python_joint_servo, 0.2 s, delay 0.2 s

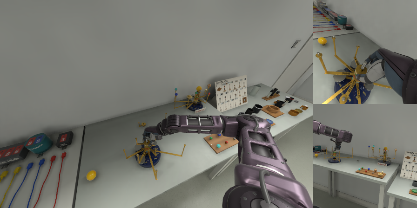R joints 61 62 -81 121 60 -41 48, 436 -108 131, -14 34 -93, 92 39 0, 17, tips 16 17 105, 14 56 106, 6 38 52, -8 36 47, -18 35 42. Torso joints 704. Base. Camera 130 -34 636, 72 -29 -63, -38 -93 0
arm.servo_j([1.066, 1.086, -1.421, 2.106, 1.044, -0.709, 0.840])
arm.gripper.move(0.017)
arm.move_thumb(0.016, 0.017, 0.105)
arm.move_index(0.014, 0.056, 0.106)
arm.move_middle(0.006, 0.038, 0.052)
arm.move_ring(-0.008, 0.036, 0.047)
arm.move_little(-0.018, 0.035, 0.042)
torso.move(0.704)
base.move(0.000, 0.000, 0.000)

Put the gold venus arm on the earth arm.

arm.servo_j([1.066, 1.086, -1.421, 2.105, 1.045, -0.710, 0.839])
arm.gripper.move(0.041)
arm.move_thumb(0.014, 0.001, 0.105)
arm.move_index(0.014, 0.076, 0.106)
arm.move_middle(0.006, 0.036, 0.058)
arm.move_ring(-0.008, 0.034, 0.050)
arm.move_little(-0.018, 0.034, 0.045)
